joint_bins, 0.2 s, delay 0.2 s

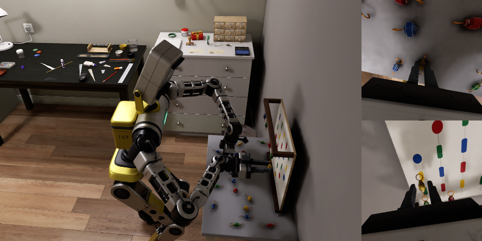R joints 59 46 -77 118 -23 -69 89, 569 -161 233, 100 0 0, 0 100 0, 30. L joints 83 29 -104 95 94 -77 -111, 394 97 17, -21 -2 -98, 7 -100 0, 14. Torso joints 311. Base. Camera 333 -1134 1205, -10 79 -61, 99 11 -3

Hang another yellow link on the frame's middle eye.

130 141 125 147 150 127 111 70 140 132 131 148 113 129 146 21 128 128 128 128
